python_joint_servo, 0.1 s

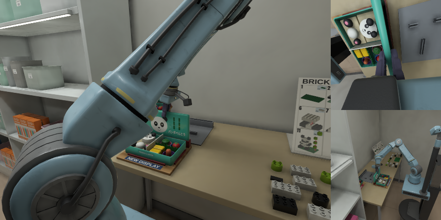R joints 33 47 62 107 -54 56 -61, 539 109 139, -1 22 -98, 100 1 0, 11. Torso joints 524. Base. Camera -58 -221 367, 84 46 -30, 47 -88 -3
arm.servo_j([0.569, 0.820, 1.075, 1.875, -0.938, 0.985, -1.060])
arm.gripper.move(0.011)
torso.move(0.524)
base.move(0.000, 0.000, 0.000)

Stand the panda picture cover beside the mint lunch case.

arm.servo_j([0.572, 0.824, 1.076, 1.876, -0.936, 0.984, -1.063])
arm.gripper.move(0.006)
